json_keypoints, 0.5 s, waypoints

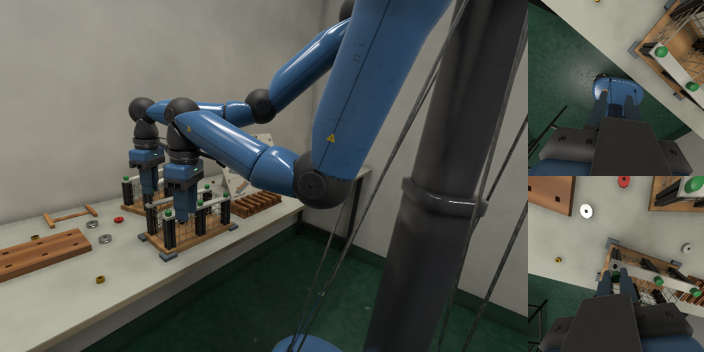R 626 -35 169, 0 0 -100, 0 -100 0, 17. L 446 84 176, 0 1 -100, 0 -100 -1, 32. Base. Camera 182 565 439, 16 -94 -30, -98 -19 7
{"right": {"points": [625.7, -34.6, 288.6, 626.0, -16.2, 168.6, 626.2, -53.2, 168.7]}, "left": {"points": [446.4, 83.3, 295.8, 446.3, 58.1, 175.7, 446.6, 109.8, 176.0]}, "base": [0.0, 0.0, 0.000]}

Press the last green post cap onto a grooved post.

{"right": {"points": [626.7, -33.6, 283.2, 626.7, -24.2, 163.2, 627.0, -44.2, 163.3]}, "left": {"points": [446.0, 82.7, 295.7, 446.9, 57.6, 175.6, 447.1, 109.3, 175.9]}, "base": [0.0, 0.6, 0.000]}
